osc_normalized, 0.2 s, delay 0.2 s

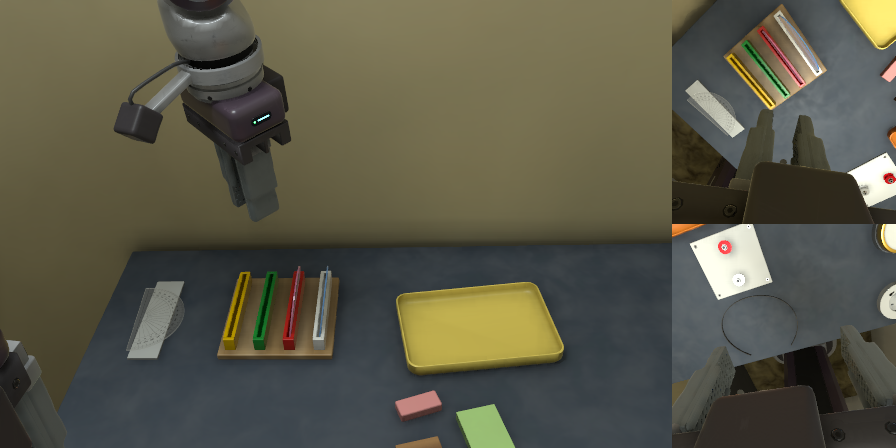R 413 31 256, 0 0 -100, 0 -100 0, 94. L 417 416 192, 2 9 -100, 75 -66 -4, 20. Camera 617 -87 552, -19 78 -60, 98 19 -7

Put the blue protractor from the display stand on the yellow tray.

[0.000, 0.000, 0.000, 0.000, 0.000, 0.000, -1.00, 0.045, 0.027, -0.105, 0.019, -0.014, 0.226, 0.57]
